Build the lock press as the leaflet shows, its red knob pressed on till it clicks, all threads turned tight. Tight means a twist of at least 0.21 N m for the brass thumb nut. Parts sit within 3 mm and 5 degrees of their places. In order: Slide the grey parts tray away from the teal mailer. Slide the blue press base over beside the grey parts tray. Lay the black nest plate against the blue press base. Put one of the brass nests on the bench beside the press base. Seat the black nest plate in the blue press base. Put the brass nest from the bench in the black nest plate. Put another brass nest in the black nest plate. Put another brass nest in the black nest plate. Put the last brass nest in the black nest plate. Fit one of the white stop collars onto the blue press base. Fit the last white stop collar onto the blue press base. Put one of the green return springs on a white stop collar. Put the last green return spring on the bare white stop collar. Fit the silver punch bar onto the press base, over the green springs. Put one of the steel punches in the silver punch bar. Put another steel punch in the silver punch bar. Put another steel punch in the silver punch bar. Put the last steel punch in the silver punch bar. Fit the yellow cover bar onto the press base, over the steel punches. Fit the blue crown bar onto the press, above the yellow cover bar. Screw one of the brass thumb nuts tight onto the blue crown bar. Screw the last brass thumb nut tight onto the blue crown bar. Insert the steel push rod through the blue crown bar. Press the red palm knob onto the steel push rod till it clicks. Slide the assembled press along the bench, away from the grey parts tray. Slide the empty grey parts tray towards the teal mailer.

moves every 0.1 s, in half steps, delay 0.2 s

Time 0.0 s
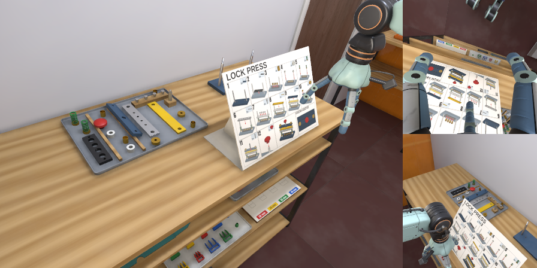C540 R602600405500600500410500455142t500418647i571541647m429541647e651526333

hold
R500496500
R500486500e500486500
R500472500e500472500
R500462500e500462500
R500454500e501460498
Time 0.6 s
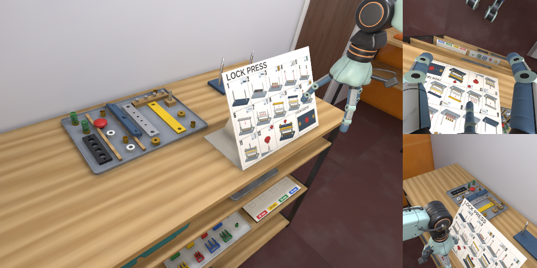C540 R603596405500600500411500455142t500418647i571541647m429541647e651523333

R499446502e501460498
R499452502e500460500
R500460500e500460500
R500460500e500460500
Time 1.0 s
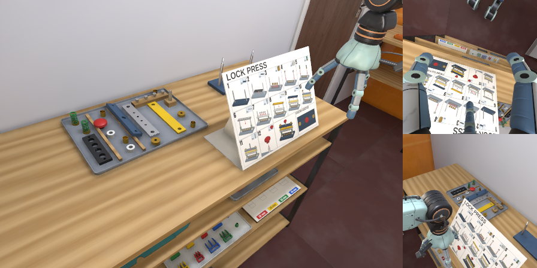C540 R602585405500600500410500455142t500418647i571541647m429541647e651514333

R500458500e500458500
R499458502e500456500
R499456502e500454500
R499458502e500452500
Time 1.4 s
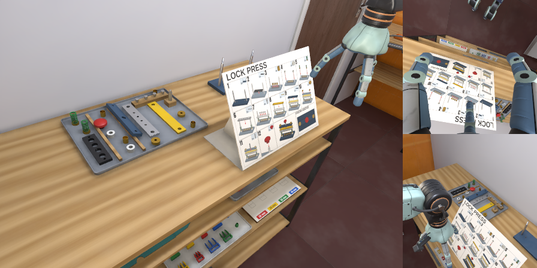C540 R602576405500600500410500455142t500418647i571541647m429541647e651505333

R500456500502500501500e501450498
R500458500e501450498
R500462500e499452502
R500468500e498452503
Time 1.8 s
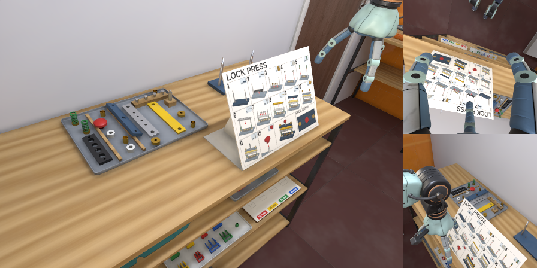C540 R602566406500600501410500455142t500418647i571541647m429541647e651494332

R500478500498500499500e497454505
R501492498e498472503
R501502498
hold
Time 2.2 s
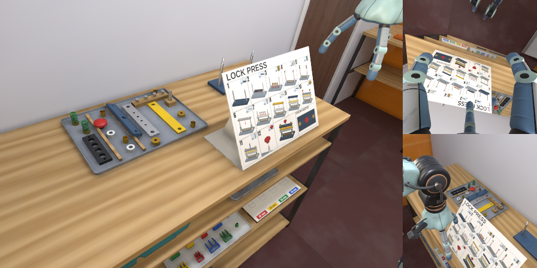C540 R602562406500600500411500455142t500418647i571541647m429541647e650485333

R503494495
hold
hold
B501502501
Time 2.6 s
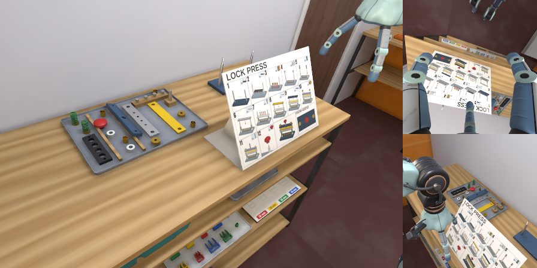C540 R603562405500600500411500455142t500418647i571541647m429541647e650486333

B504505502
B508510504
B511515506
B514519508
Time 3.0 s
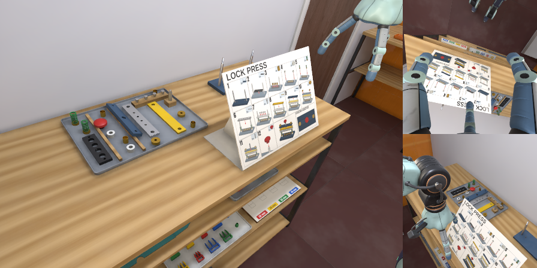C540 R600562405500600500411500455142t500418647i571541647m429541647e647485333

B517523510
B520527511
B522530513
B524533514
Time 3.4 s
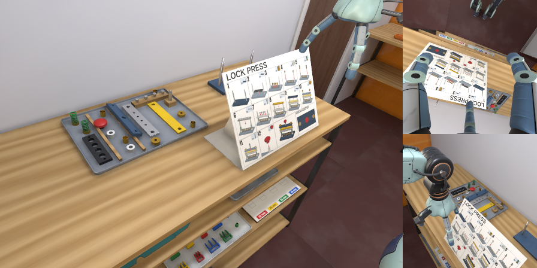C540 R585562405500600500412500452142t500418647i571541647m429541647e635485335

B525535515
B526537515
B526537515
B527538516
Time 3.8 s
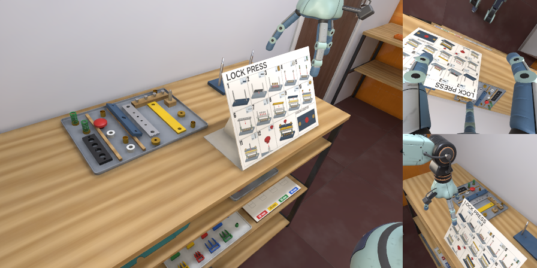C540 R563562405500600500414500448142t500418647i571541647m429541647e616485336

B527537516
B526536515
B525535515
B524533514
